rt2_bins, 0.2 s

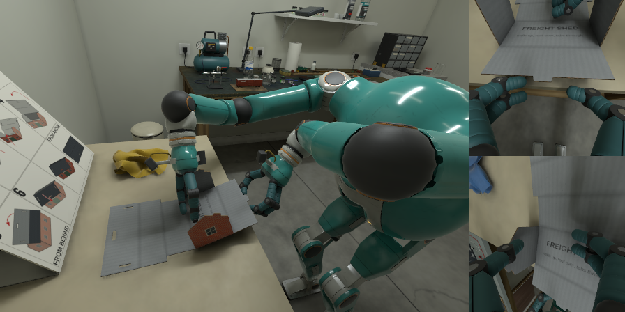R 614 16 857, -1 56 -83, 3 -83 -56, 68, tips 0 -42 142, 12 42 143, -12 43 143. L 464 -11 823, 66 10 -75, 3 -99 -11, 53, tips 0 35 132, 12 -35 134, -12 -34 134. Base. Camera 672 379 1245, -32 -78 -54, -94 32 9

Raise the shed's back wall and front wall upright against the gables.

0 114 128 123 128 128 129 121 128 128 128 128 128 128 128 127 128 124 128 114 128 128 128 149 128 128 128 128 128 128 128 128 128 128 128 128
